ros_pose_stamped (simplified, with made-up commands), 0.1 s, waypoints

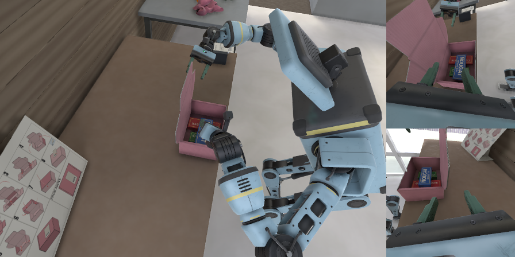R 612 -219 936, 18 87 -46, 96 -4 29, 64. L 496 140 999, 31 -81 -50, -89 -6 -46, 55. Base. Camera 478 802 1762, 8 -64 -77, -98 -19 6
right_pose: {position: {x: 0.6123, y: -0.2191, z: 0.9358}, orientation: {x: -0.563, y: -0.644, z: -0.451, w: 0.255}}
right_gripper: {position: 0.0637}
left_pose: {position: {x: 0.4956, y: 0.1400, z: 0.9986}, orientation: {x: 0.552, y: -0.669, z: 0.473, w: 0.157}}
left_gripper: {position: 0.0550}
base: {forward: 0.0000, left: 0.0000, turn_left: 0.000}

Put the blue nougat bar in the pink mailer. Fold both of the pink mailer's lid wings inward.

right_pose: {position: {x: 0.6351, y: -0.2173, z: 0.9467}, orientation: {x: -0.586, y: -0.585, z: -0.462, w: 0.318}}
left_pose: {position: {x: 0.5188, y: 0.1470, z: 1.0127}, orientation: {x: 0.549, y: -0.638, z: 0.492, w: 0.222}}
base: {forward: 0.0006, left: -0.0003, turn_left: 0.000}
